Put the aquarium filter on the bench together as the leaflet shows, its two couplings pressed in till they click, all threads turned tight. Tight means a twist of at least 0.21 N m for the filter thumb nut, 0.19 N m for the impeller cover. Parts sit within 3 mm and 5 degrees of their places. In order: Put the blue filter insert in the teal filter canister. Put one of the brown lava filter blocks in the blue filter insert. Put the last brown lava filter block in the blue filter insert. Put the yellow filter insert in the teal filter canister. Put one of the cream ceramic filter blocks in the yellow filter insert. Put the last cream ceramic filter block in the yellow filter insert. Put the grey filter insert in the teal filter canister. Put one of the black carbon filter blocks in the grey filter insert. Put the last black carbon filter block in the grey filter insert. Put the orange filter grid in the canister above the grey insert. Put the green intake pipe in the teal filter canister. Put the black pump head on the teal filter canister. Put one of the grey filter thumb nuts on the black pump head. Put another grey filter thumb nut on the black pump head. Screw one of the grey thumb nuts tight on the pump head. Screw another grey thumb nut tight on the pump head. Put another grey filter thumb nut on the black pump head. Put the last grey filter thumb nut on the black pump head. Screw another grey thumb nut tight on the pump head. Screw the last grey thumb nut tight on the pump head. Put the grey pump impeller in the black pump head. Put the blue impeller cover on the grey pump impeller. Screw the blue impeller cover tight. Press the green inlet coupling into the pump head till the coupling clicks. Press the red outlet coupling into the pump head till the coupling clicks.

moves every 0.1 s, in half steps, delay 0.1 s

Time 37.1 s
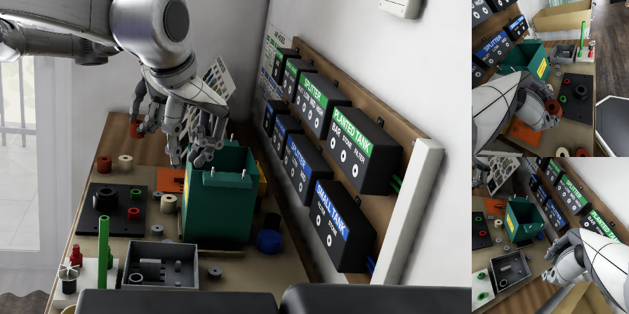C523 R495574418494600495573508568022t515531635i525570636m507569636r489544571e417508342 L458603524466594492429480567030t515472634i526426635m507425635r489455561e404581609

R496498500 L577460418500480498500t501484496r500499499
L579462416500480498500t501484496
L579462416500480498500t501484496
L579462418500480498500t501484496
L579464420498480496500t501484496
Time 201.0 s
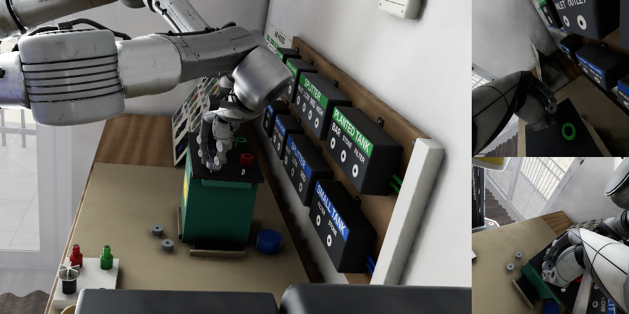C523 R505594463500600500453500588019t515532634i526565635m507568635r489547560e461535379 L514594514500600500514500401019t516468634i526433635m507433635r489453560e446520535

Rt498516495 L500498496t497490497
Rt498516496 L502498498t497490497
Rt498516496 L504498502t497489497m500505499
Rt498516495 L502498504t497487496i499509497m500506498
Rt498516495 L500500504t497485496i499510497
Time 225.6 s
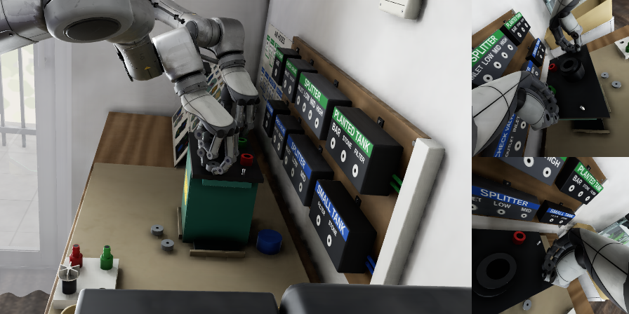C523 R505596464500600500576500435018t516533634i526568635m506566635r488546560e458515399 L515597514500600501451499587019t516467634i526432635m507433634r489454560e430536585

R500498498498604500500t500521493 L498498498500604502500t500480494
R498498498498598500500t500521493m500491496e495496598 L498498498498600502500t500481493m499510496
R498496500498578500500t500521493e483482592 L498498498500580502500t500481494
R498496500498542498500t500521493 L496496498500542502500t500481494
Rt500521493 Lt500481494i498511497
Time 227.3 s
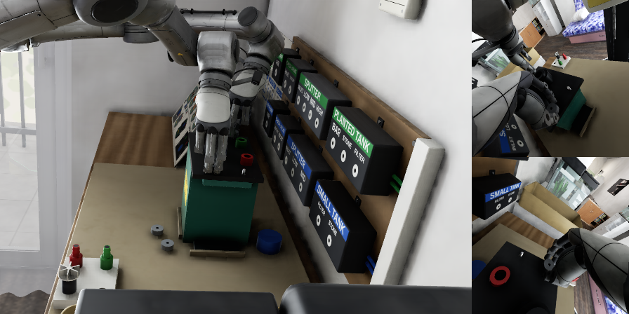C523 R505596464500600500501500400019t516533634i526568635m507567635r488546560e457513424 L515596514500600500533500594019t515468634i525432635m507433635r489454560e445550566

R498496498500498500500t500499500i500501500m500501500e495496516 Lt500501500i500499500m500499500
R498496498500496500500e493492518 L496494498500496500500t500501500
R498496500500482500500i500501500m500501500e494490506 L496494498500482500500i500499500m500498500
R498494498500452500500t500500499i500501500m500501500 L496494498500452498500t500500499i500498500m500498500
R498494498500424500500t500497500i500503500m500503500 L498494500502424498500t500502500i500497500m500497500
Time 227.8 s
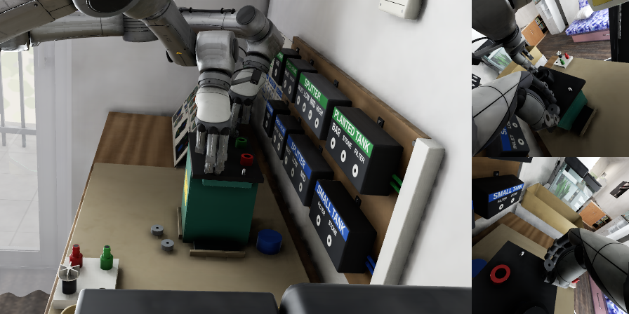C523 R506596464500600499507499400023t515531634i526570635m507569635r488546560e455509425 L515596513500600500527500596024t515471635i525431635m507431635r489454560e444549568

R496494498500404500500i500502500m500503499e500490424 L496496500500404500500t500502500i500498500e448468574
R496496498502396500500 L496496498498396498500m500498500r500501502
R496500496502402500500m500502500r500498504 L496498498498402498500t500500499i500499500m500498500r500501505
R498502496502410500500r500499506e495506412 L496498496498408498500t500499500i500498500r500501506
R500500498502412500500i500501500r501499506 L498500498498412498500r500501506
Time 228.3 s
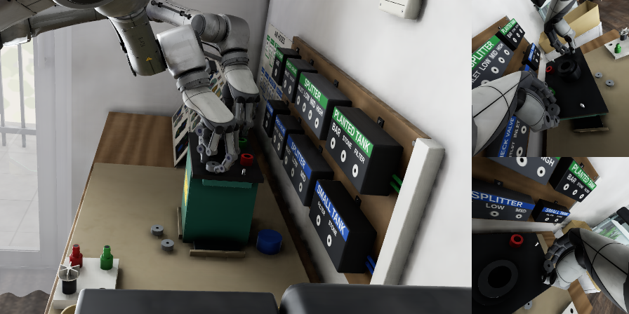C523 R506595464500600499580499441028t515528634i526573635m507573635r488546561e454505405 L515595514499600501445499584029t515473634i525429635m507427635r489455562e431538585

R498498498502414500500r501499506 L498500498498414498500r500501505e494488502
R498500498504412502500r500499505 L498500498500410498500r500501504
R498500498504400502500e487528408 L498500498500400498500r500501503
R498498496504396500500 L498498498500396496500e535502455
R498498494504408500500r500500501 L498498498502406498500
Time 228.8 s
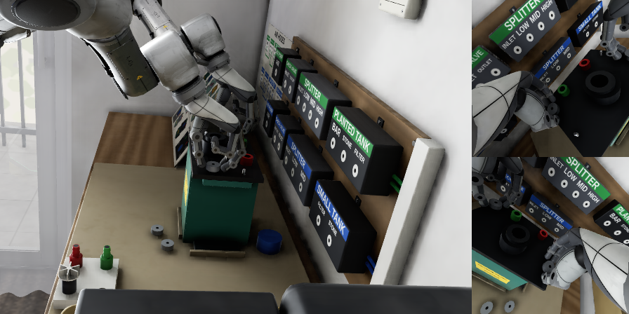C523 R506596465500600498597501524030t515528634i526573635m507574635r489544570e451509382 L515595514499600499401499511029t515472634i525427635m507427635r489456570e430532584

R498498496502418502500 L500498500502416500500
R500498498502424502500 L500498502502424500500e538490431
R502496502502432500500e508516494 L498498502504430500500
R500496504502438500500e527568473 L496498500504434500500
R498500500502436500500e539604467 L498498498502434500500e528490431
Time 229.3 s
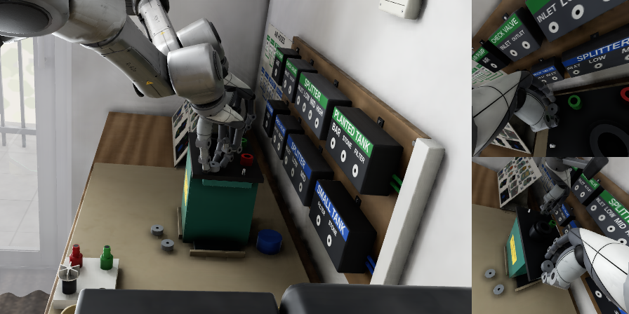C523 R506595464500600499552501585030t515528634i526573635m507574635r489544571e448511374 L515595514500600499422499438029t515472634i525427635m507427635r489457571e439530569

R498500496500424502500 L500500500502424500500
R498498498500412502500 L498498500502412500500e529492409
R496500502500408502500 L496502502502410502500e521474393
R494504502500410504500 L496502502502410502500e514466380
R494504502500434504500 L496498502502432500500e509480404
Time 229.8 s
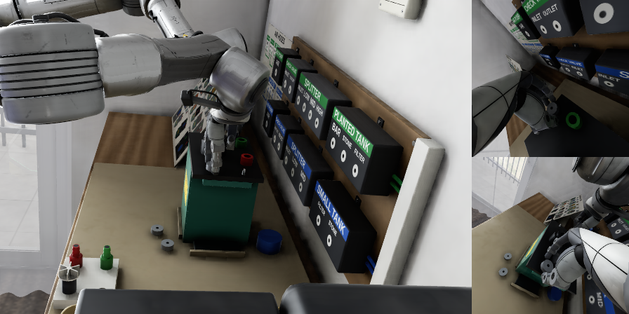C523 R506596464502600500481501598030t515528634i526573635m507574635r489544571e459534373 L515596513500600499484499401029t515472634i525427635m507427635r489457571e446526548

R496500502500470502500 L496496500502470500500
R496498502
hold
hold
L498498502
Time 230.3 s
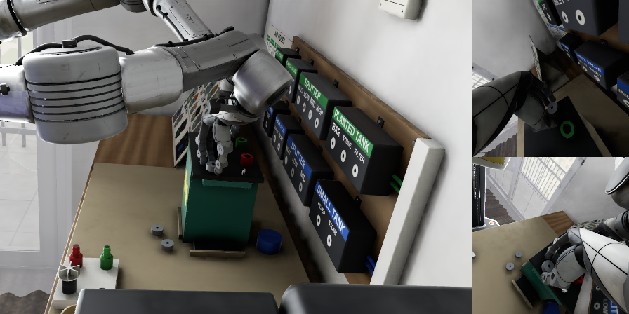C523 R505596464500600501452500588030t515528634i526573635m507574635r489544571e463539379 L514596513500600500515500401029t515472634i525427635m507427635r489457571e446523536

hold
L500500506
hold
hold
hold
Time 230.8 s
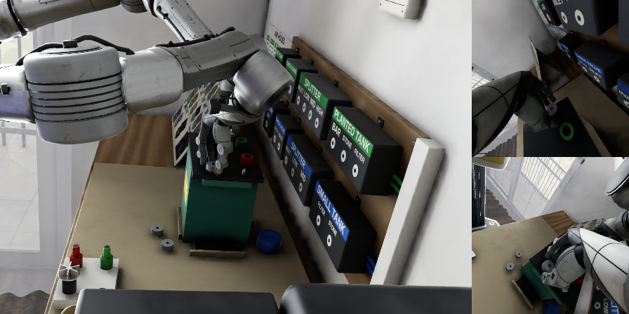C523 R505596464500600500452500588030t515528634i526573635m507574635r489544571e463540379 L515596514500600500515500401029t515472634i525427635m507427635r489457571e447523536

R498498502498502500500t500503500i500498500m500497500 L496498502t501496500i500502501m500503500
Rt501504500i500496500m500495500 L496498502500502500500t501494500i500503501m500505500
R498498502500504500500t501504500 L496498502500504500500i500504500m500505500
R496498500500510500500t500499500i500496500m500497500 L498498502500510500500t500497499i500501499m500500499
R496498502500534500500t500505499i500499500m500499499r500500499 L498498502500534500500t501490497i499504498m500502498r500500498
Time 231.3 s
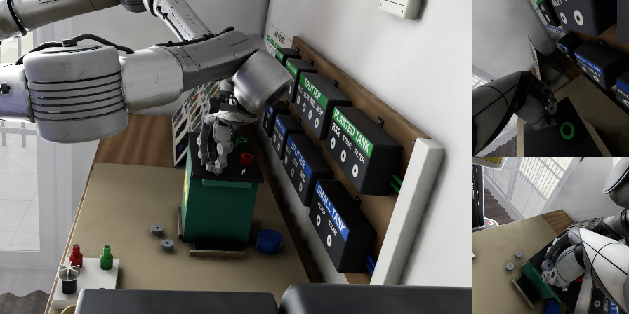C523 R506596464500600500455500589024t515530634i526570635m507569635r489544571e463539379 L515596514500600500512500401023t515469635i525430636m507431635r489457571e446523537

R498498502500564500500t501512497i499497499m500495498r500500497 L496498504500562498500t502482494i499507498m499507497r500500497
R498496502500582498500t502520494i499494497m500492496e465450457 L496496504500582498500t502478493i499508498m499509497r500500497e478478563
R496496502500590498500t501520494i498491497m500491496r500500497 L496496504500590500500t502479493r500500497
R496496504500586498500t501520494i498489497m499490496r500500497 L496496506498586500500t502479493i499508498m500509497r500500497
R496496504500578498500t501519494r500500497e470424507 L496496506498578500500t501479493r500500497e474498571
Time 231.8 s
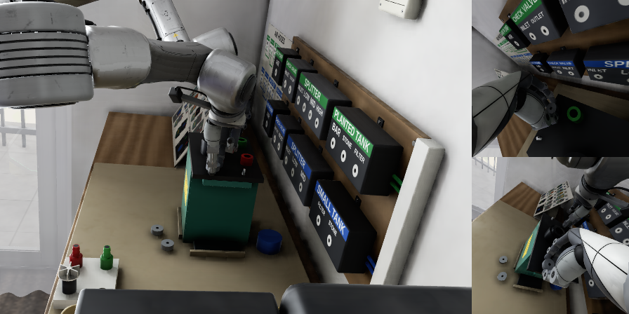C523 R506597464499600498520502598019t516533633i526569635m507568634r489544567e455528370 L515596513500600501448501414019t516467634i525432635m506431634r489457567e441518550

R496496502502572498500t501519494r500501497 L496496506498572500500t501479493r500499497
R496496502502572498500t501520494r500501497e496494498 L498498504498574500500t501479493r500499497
R496496504500580498500t501519494r500501497e514536490 L498498504498582500500t501479493r500499497
R498496502500588496500t501519494r500501497 L498498504498588500500t501479493
R498496504500598496500t501519494 L498498504498598500500t501479493r500499498e468520567
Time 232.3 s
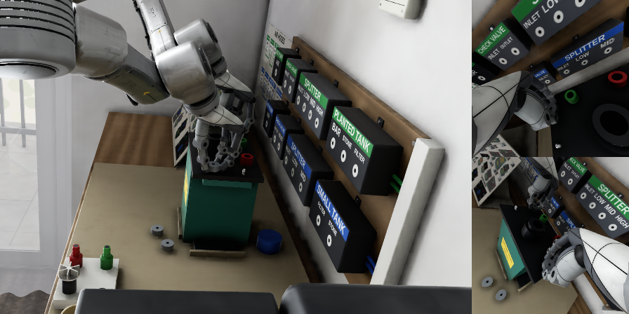C523 R505597464499600499580501560018t516534634i525569635m506568634r489545562e451520369 L515596513499600501404500472019t516467634i525433635m506431635r489455562e434518569

R498496504500606498500t500519494m501491497r500501498 L498498504498606500500t501479493i499508497
R498496504498598498500t500519494 L498498504498598498500t501479493r500498499
R500496502498586498500t500519494e523484587 L498496504496584498500t501479493
R500496502498580498500t500519493 L500496502498578500500t501479493e506534514
R498496502498580500500t500520493i499491497m500492497 L500498500498580500500t501479493e523588521
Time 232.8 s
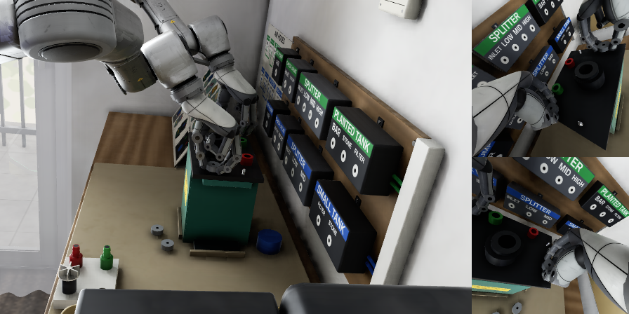C523 R506597464500600501597500475019t516533634i525568635m507567635r489546560e457518385 L514596514500600501417500556019t516467634i525433634m506431635r489453560e427522582

R500496502498584500500t500519494 L500496500498584500500t501479493e535626517
R500496502496590500500t500518494e509488598 L500496502500590500500t501479493e546622489
R500496500498602500500t500519494 L500498500500602502500t501479493
R498498500498606500500t500518494e501496604 L498498498498606502500t501479493
R498498498496598500500t500518494e487480612 L498498496498598502500t500480493m500510496
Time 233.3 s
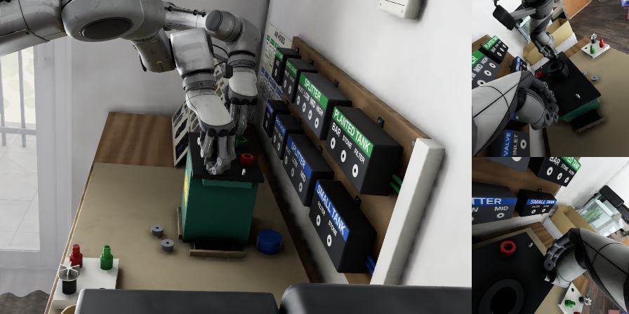C523 R506597464500600501543501410018t516533634i526568635m507567635r489546560e460516408 L515596514501600501489499599019t516466634i526432634m507431635r489453560e436547581

R498496500496574500500t500518494e481480593 L498498498500576502500t500480493
R498496500498538498500t500519493 L496498496502538502500t500480493
Rt500519493 L496496496502510502500t500481494i498509497
Rt500519494m499491496 Lt500483495i499508498m500509497
Rt500519494 Lt499487496i499506498m500507497
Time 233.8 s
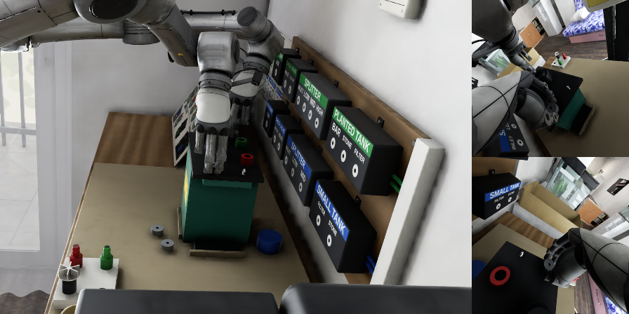C523 R506597464500600499501499400018t516533633i526568635m507568635r489546560e457512425 L515596514500600499533500594019t516467634i525432634m507431635r489453560e445551567

Rt500519494i498490497 Lt499486496
Rt500519494 Lt499486496
Rt500519494 L496496494t499486496m499506498
Rt500519494 L496496492t499486496i499505499
Rt500519494 Lt499484495m500506498
Rt499519494 L496496494t500481494i499506498m500507497
Rt499519494 Lt500479493i499507497m500508497
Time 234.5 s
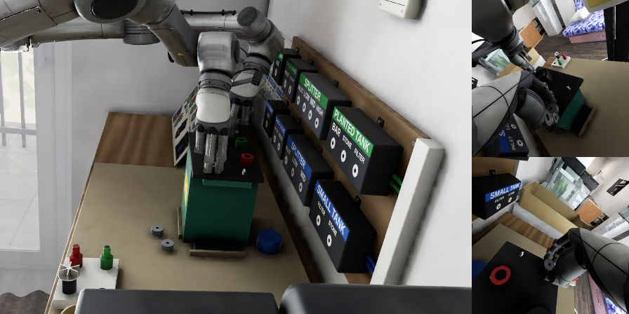C523 R506597465500600499501499400018t516534634i526568635m506568635r489546560e457512425 L515596514500600500533500594019t516468634i525433634m507432634r489453560e445551566

Rt499519494 Lt500478493i499508498
Rt499510497i499495498m500495498 Lt500489497i499504499m500504499
R498496498502498500500t500500499i500499500m500499500 Lt500501500i500500501m500499500
Rt500499500i500501500m500501500 L496496494500498498500i500499500
R498496498500496500500 L496496496500496498500i500499500m500499500
R498494498500478500500t500499500i500501500m500501500 L498496498500480500500t500499500i500498500m500498500
R498494498500450500500i500501500 L498494498500450500500i500498500
R498494498500422500500t500498500i500503500m500502500e491480456 L496492498500420500500t500501499i500497500m500498500e458484571
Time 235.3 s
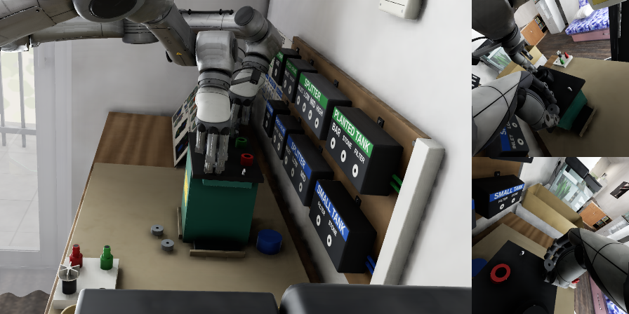C523 R506596465500600500509500400023t515531634i527570635m506570635r489546560e456511423 L515596514500600500526500597024t515471635i525432635m507430635r489453560e444551569

R496496498500402500500i500502500m500502499 L496494500500400500500e446464576
R496498498500398500500t500499500 L496496498498396498500i500499500m500498500
R496500496502404500500m500501500r500499502 L496496496498404496500t500501500r500501501
R498502496502408502500t500499500r500498504e495504410 L498498496498410498500i500499500r500502505
R500500496502410502500i499501500r500499505 L498500498498412498500i500498501m500499501r500501506
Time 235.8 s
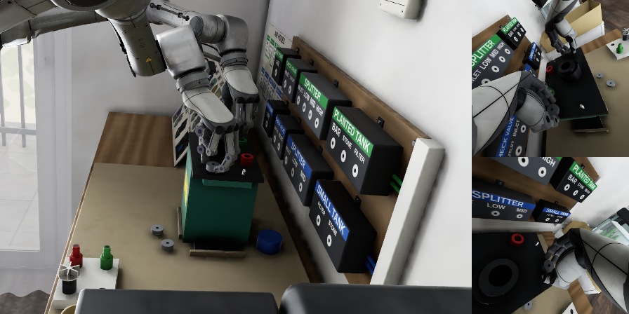C523 R506595465500600498581499441027t515530634i527573635m506572635r489546560e454506405 L514595514500600501443499582027t515472634i525429635m507428634r489454560e431540586

R498500498504412500500t500499500m501501500r500499506 L496500498500412498500r500501506e498504504
R496500498504406500500r500499505 L496498498500406498500i500498500r500501505
R498500498502396502500r500499504e485528407 L500500498500396498500r500501504
R498500496504398502500r500500503 L500498498502398498500r500501503
R498498496504412500500e486512452 L500496498502410498500
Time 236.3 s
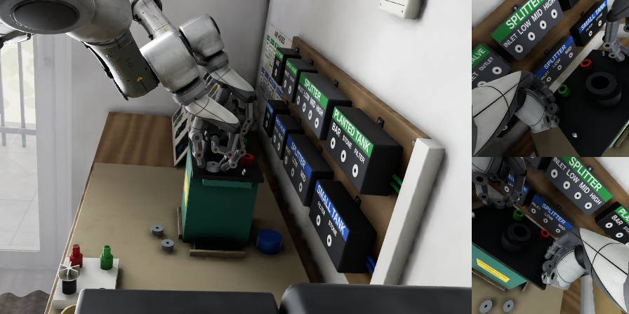C523 R505596465500600498596501527029t515529634i526573635m507574635r489544569e451510381 L514596514499600499400499508030t515473634i525427635m507427635r489456569e431537584

R498498496504420502500e486486488 L500498500502420498500
R498496500502426502500 L498498502502426498500
R502496502502434500500e510526490 L496498504502432500500e534490435
R500498502502438500500e531582465 L498498502504434502500e528482431
R498500498502434500500t500499500r500499501e541616461 L500498498504432502500
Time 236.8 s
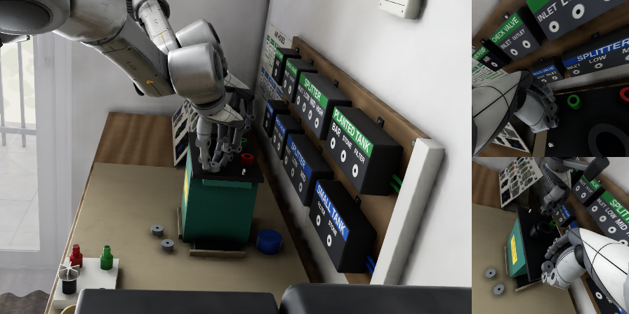C523 R506596465500600498551501586029t515528634i526573635m507574635r489544571e449511374 L514595514501600498422499437030t515473634i525426635m507427635r489457571e440534570

R500500496500422502500t500500501 L500498498502422500500e531492419
R498500498500410502500 L498500500502410500500e525468397
R494498504500406502500 L496498504502406502500e518450379
R494502502500410504500 L494496504502410502500e512458376
R496502502500440504500 L496496500502440500500e507482414
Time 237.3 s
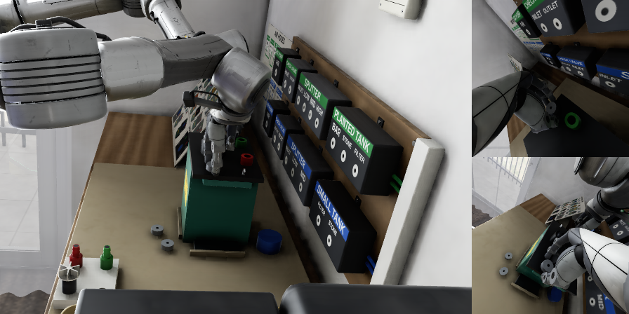C523 R506596464502600500478501597030t515527635i526574635m507574635r489543572e459535373 L515596513500600499488499401030t515473634i525426635m507427635r489457571e446526547

R496502502500476502500
L496496502502496500500
L494496504
R498498502
hold
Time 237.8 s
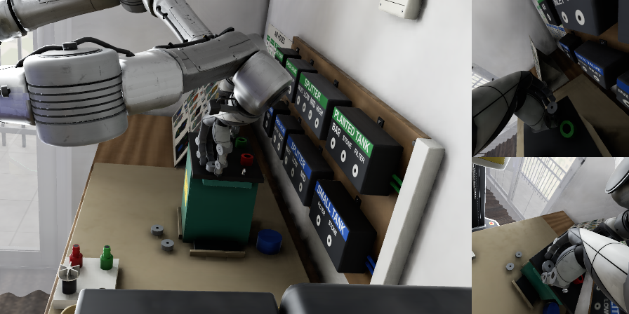C523 R505596464500600500452500588030t515527635i526574635m507574635r489543572e463540379 L515596513500600500515500401030t515473634i525426635m507427635r489457571e447523537

hold
L498500506
L498500506
hold
hold
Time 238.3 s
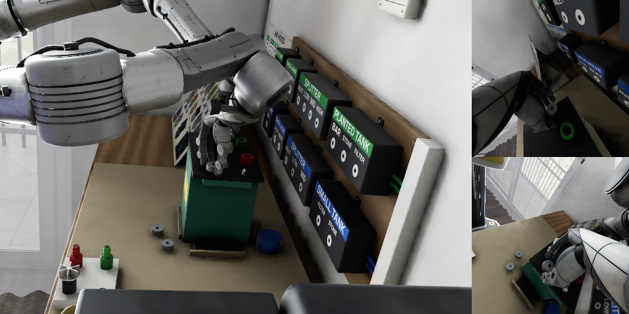C523 R505597464500600500452500588030t515527635i526574635m507574635r489543572e463540379 L515596514500600500514500401030t515473634i525426635m507427635r489457571e447523537

R498496500498502500500t501503499i500499500m500499500 L498498502t500499500m500502500
Rt501506499i500496500m500496500 L498498502500502500500t501496500i500504500m500505500
R496498502500504500500i500496500m500496500 L498498502500504500500m500505500
R496498502500510500500t500499500i500496500m500496500 L496498502500508500500t501496500i500504500
R496498502500534500500t500504499i500499500m500499500r500500499 L496498502500534500500i500501500m500502499
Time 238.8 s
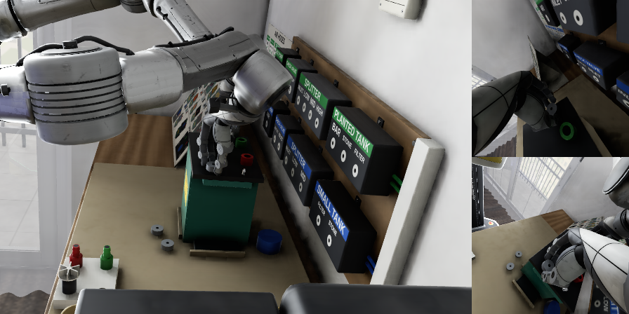C523 R506596464500600499455500589024t515530634i526570635m507570635r489543572e463540379 L515596514500600500512500401023t515470634i525430635m507431636r489457571e447523537

R496498502500564498500t501512497i499497499m500497498r500500497 L498498502498564500500t500491498i500503499m500505498r500500498
R496498502500582498500t502520495i499494498m499494497 L496496502498582500500t501488496i500504498m500506497r500500497e478478561
R498496502500590498500t502521493i499492497m499491496r500500497 L496496502500590498500t501486496i499505498m499507497r500500497
R498496504500588498500t502521493i499491497m499490496r500500497 L498498502500586498500t501485495i499506498m499508496r500500497
R498496504502580498500t501520493i498490497m500489496r500500497e468418509 L498496504498578500500t501484495i499507498m500509496r500500497
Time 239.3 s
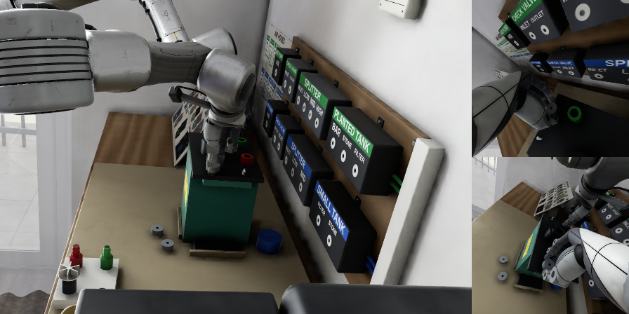C523 R506597464499600498520502598019t516533633i526568635m506569634r489543568e456530369 L515597514500600501448501415020t516467633i525431634m506432635r489457568e441518551

R498496502502572498500t501520493r500501497 L498496504498574500500t501482494i499508498m500510496r500500497e474502567
R496496502500574498500t501520493r500501497e496488502 L498496504498576498500t501482494r500499497
R496498504500582498500t501520493r500501497 L498496502498582500500t501480494i499509498m499511496r500499497
R498498502502590496500t501520493r500501497 L498496502498588500500t501480494r500499497
R498498502500598498500t501520493 L498496502496598500500t501480494e468522567
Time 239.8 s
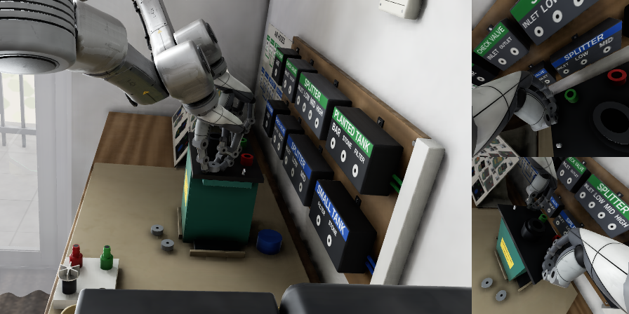C523 R505597464499600499581501558019t516533634i525568635m507569635r489544563e451519370 L515597514499600501404500473018t516467633i526432635m506432635r489456563e433519570

R500496502500604498500t501520493r500501498 L498498502496604500500t501481494r500499498
R500496502498598498500t501520493r500502499e525480587 L498498502498596498500t501481494
R498496500498586500500t501521493i499492497 L500496502498584498500t500481493r499498499
R498496500498580500500t501521493 L500496500498578500500t500481493e510542514
R498496500496580500500t501521493 L500496498498580500500t500481494e523594523
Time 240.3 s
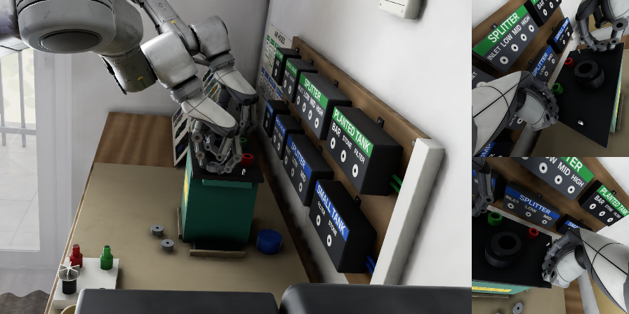C523 R506597464500600501596500474019t516533634i525567635m507569635r489547561e456516387 L515597514500600501418500558018t516467633i526432635m506433635r489454560e427522582

R498496500496584500500t500521493 L500496498498584500500t500481494e538628513
R498496500498592500500t500521493i499492498 L500498500498592502500t500480493m501510496e547618483
R498496498498602500500t500521493 L498498500500602502500t500480493
R498498498498604502500t500521493e507510596 L498498498500604502500t500482494i498508497
R496498498498598502500t500521493e493492602 L498498498500598504500t500482494
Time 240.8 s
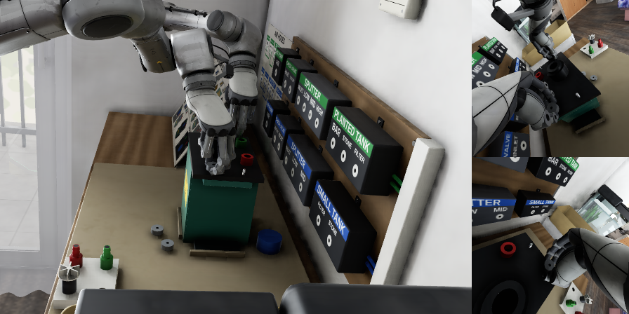C523 R506597464501600500542500409019t516533634i526567635m507569635r489547561e460515409 L515597514502600501491500600018t516466633i526432635m507432635r488453560e436547581

R494496498498572502500t500521493e485484586 L496496498500572504500t500482494i498509497
R494496500498534502500t500521493 L496498498500534502500t500482494
R494496500t500521493 Lt500482494
Rt500520493 L494496498t499484495i498508498
Rt500520493 Lt499486496i498507498m500509496
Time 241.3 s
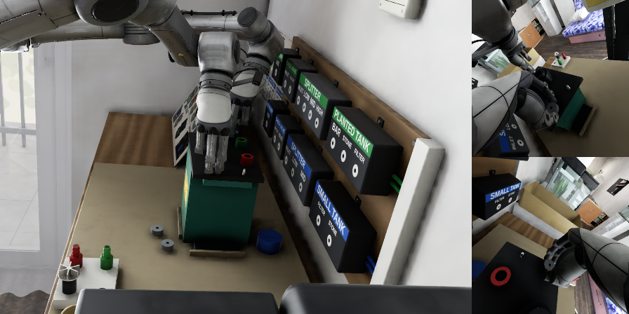C523 R506597464500600499501499400019t516533634i526567635m507569635r489547561e457512424 L515597514501600499533500594018t516466633i526432635m507432635r488453560e445551567

Rt500510497i499496499m500495498 Lt499493498i499503499m500505498
Rt500499500i500499500m500499500e498500510 L496496498500498500500t500499500i501500500m500500501
R496496498500498500500i500501500m500501500e493494516 L496496498500496500500t500500499i500499500m500499500
R496496500500496500500e492492514 L494496500500496500500i500499500
R496496500500478500500t500500499i500501500m500501500e494490502 L496496498502480500500t500500499i500499500m500499500
R498494498500450500500t500499500i500501500 L496494498502450500500i500499500m500499500
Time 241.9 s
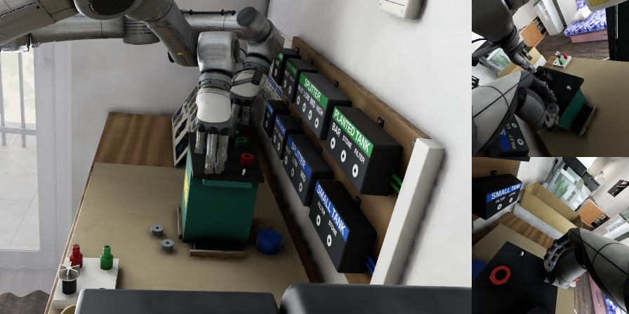C523 R506597464500600499503499400023t515531634i526569635m507571635r489547561e455510426 L515596514500600500531500595022t515469633i526430635m507430636r488453560e445551567

R496492498502422500500t500498500i500502499m500502499 L496494500500420500500t500502501i500497500m500497500
R496494498502402500500t500498500e499488420 L496494500498400498500i500498500
R496498498502396500500t500499500i500501500 L496496498498396498500t500501500i500499500
R498500498502402500500 L498498496498404498500i500501500
R500500496502408500500 L500498496498410498500e469450521
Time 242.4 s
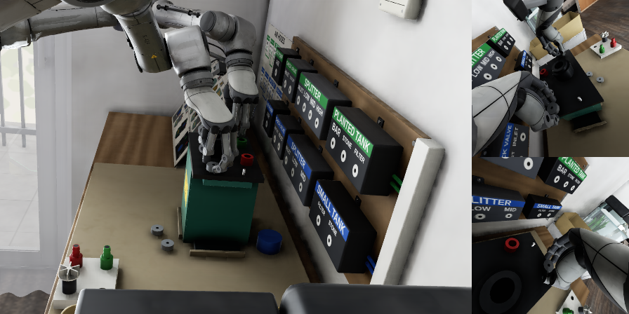C523 R506595465500600499569499428027t515529633i526571635m507573634r489547561e454505410 L514596514499600501459499591027t515471634i526428635m507427636r488453560e433544585

R498500496502410500500i500501500m500500501r500498504 L498498498498410498500r500501501
R496500498502412500500m500501501r500497507e493518410 L496498498500410498500i500499500m500499499r500502505e498500502
R498500498502406502500t500499501i500502501r500497507 L496498496500406498500t500501501r501503507
R498500498502398502500r500499506e487530408 L498500498500398498500i499498500m500499500r501502507
R498498496504398500500i499501500 L500498498500398496500
